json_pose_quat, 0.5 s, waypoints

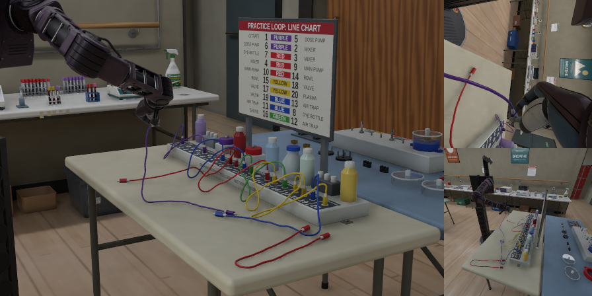R 303 -357 192, 73 9 -67, -6 100 7, 2, tips 11 29 105, 13 49 105, 5 37 53, -9 36 47, -18 35 43. Base. Camera -1134 -1431 526, 84 49 -22, 50 -86 0
{"arm": {"position": [0.303, -0.357, 0.192], "rotation": [0.401, -0.011, 0.915, 0.043], "gripper": 0.002, "thumb": [0.011, 0.029, 0.105], "index": [0.013, 0.049, 0.105], "middle": [0.005, 0.037, 0.053], "ring": [-0.009, 0.036, 0.047], "little": [-0.018, 0.035, 0.043]}, "base": [0.000, 0.000, 0.000]}

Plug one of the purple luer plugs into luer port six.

{"arm": {"position": [0.303, -0.358, 0.192], "gripper": 0.000, "thumb": [0.013, 0.038, 0.102], "index": [0.015, 0.041, 0.103], "ring": [-0.008, 0.034, 0.048], "little": [-0.018, 0.034, 0.044]}, "base": [0.062, 0.111, -0.001]}
